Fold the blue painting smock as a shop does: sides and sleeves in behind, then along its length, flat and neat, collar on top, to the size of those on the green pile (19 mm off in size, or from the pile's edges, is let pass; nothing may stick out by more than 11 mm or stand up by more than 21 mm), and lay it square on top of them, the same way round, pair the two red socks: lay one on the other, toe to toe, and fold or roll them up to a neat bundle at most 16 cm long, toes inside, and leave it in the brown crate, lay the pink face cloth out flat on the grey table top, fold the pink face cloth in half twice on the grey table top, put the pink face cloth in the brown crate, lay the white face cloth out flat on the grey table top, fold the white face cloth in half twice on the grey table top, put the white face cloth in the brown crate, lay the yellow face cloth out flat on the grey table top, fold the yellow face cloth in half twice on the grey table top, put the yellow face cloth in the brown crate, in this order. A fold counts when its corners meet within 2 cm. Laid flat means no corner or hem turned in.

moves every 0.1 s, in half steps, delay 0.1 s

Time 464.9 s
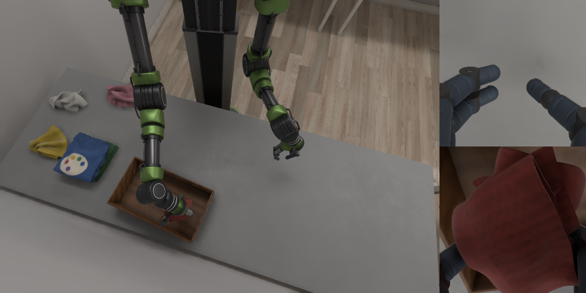C570 R459727261500600500412500548038t500471645i512526647m488527647e436662355 L573726317495598483599503488026t500522646i512479647m488479647e539683412

hold
hold
hold
R500502502 L500502500
R500514502e499514496 L500514502e500516498
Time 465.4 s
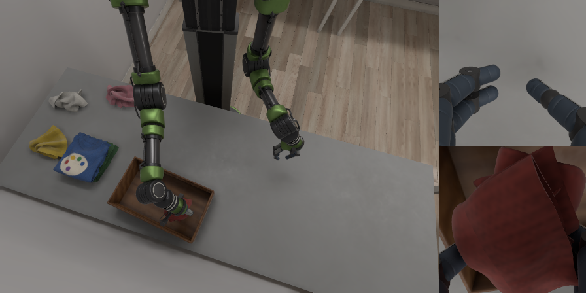C570 R459727261500600500412500548038t500471645i512526647m488527647e436662356 L573726317495598483599503488026t500522646i512479647m488479647e539683412

R500532502e499532496 L500532502e500534498
R500548502e499546496 L499550504e500548498
R500556502e499548496 L498558502e500552498
R500556502e499548496 L498558502e500550498
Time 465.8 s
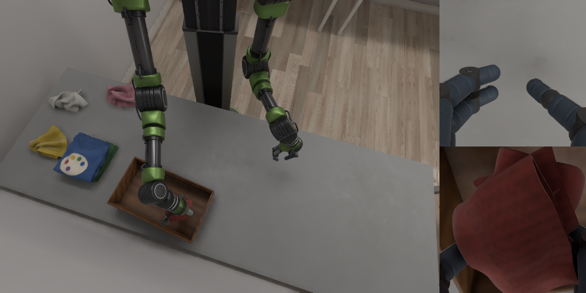C570 R459733261500600500412500548038t500471645i512526647m488527647e436667356 L573731317495598483599503488026t500522646i512479647m488479647e539688412

R500548502e498548498 L500548502e500550498
R500532502e498544498 L500532502e501546496
hold
hold
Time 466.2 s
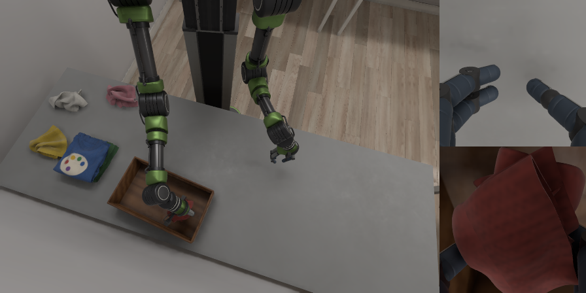C570 R459742261500600500412500548038t500471645i512526647m488527647e436676356 L573741317495598483599503488026t500522646i512479647m488479647e539697413

L500498502
hold
hold
R500522502500500498500
R500544502
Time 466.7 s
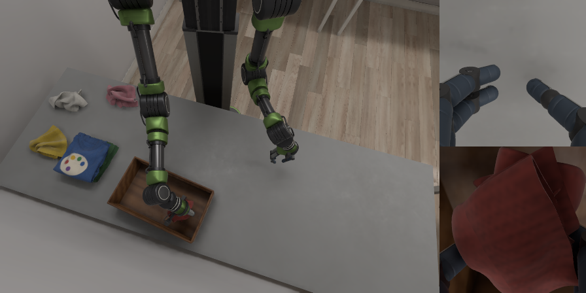C570 R459742261500600500412500548038t500471645i512526647m488527647e436677356 L573741317495598483599503488026t500522646i512479647m488479647e539698412

R499550504
R501542506500498500500
R501534508
R502530511
